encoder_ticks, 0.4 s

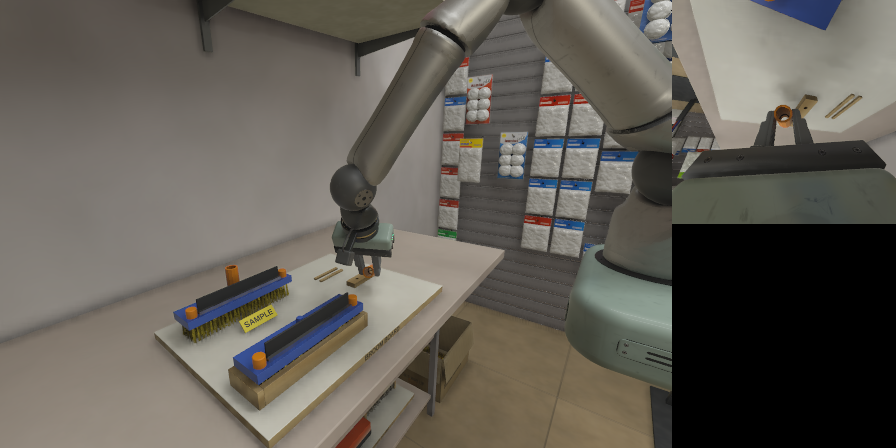R joints -42 40 -6 107 -35 46 -48, 481 198 74, 19 -46 -87, 92 38 0, 23. Torso joints 473. Camera 113 712 358, 64 -72 -28, -75 -66 -4
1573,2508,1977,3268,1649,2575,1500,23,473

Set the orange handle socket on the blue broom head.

1703,2463,2115,3239,1785,2543,1323,0,473
